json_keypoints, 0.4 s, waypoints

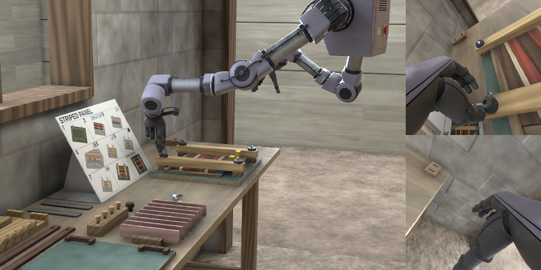R 480 -339 237, 0 0 -100, 100 0 0, 96, tips 15 -12 123, 26 105 124, 5 106 125, -16 106 122, -40 102 103. L 601 377 99, 0 -1 -100, -46 89 0, 38, tips 15 -20 124, 23 -73 125, 5 -73 125, -11 -40 66, -27 -38 59. Base. Camera -558 2257 597, 45 -87 -20, -89 -46 1
{"right": {"points": [479.8, -339.2, 356.8, 421.8, -339.3, 236.8, 537.8, -339.3, 236.8], "thumb": [15.0, -12.1, 123.1], "index": [25.9, 105.5, 124.4], "middle": [5.0, 106.3, 125.3], "ring": [-16.1, 106.2, 121.7], "little": [-39.7, 102.0, 103.2]}, "left": {"points": [601.1, 378.0, 218.9, 587.5, 403.1, 98.8, 614.0, 351.4, 99.1], "thumb": [15.0, -20.0, 124.4], "index": [22.8, -72.9, 125.3], "middle": [5.0, -73.2, 125.1], "ring": [-11.3, -39.8, 65.9], "little": [-27.1, -37.8, 59.3]}, "base": [0.0, 0.0, 0.000]}

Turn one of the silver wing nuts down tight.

{"right": {"points": [479.7, -339.4, 356.8, 421.7, -339.4, 236.8, 537.7, -339.4, 236.8], "thumb": [15.0, -12.0, 123.1], "index": [25.9, 105.4, 124.4], "ring": [-16.1, 106.2, 121.8]}, "left": {"points": [616.8, 351.2, 218.0, 599.5, 374.1, 97.9, 634.2, 327.4, 98.1], "thumb": [15.1, -20.1, 124.4], "index": [22.9, -72.9, 125.3], "middle": [5.0, -72.9, 125.2], "ring": [-11.5, -39.8, 65.3], "little": [-27.1, -37.7, 59.4]}}
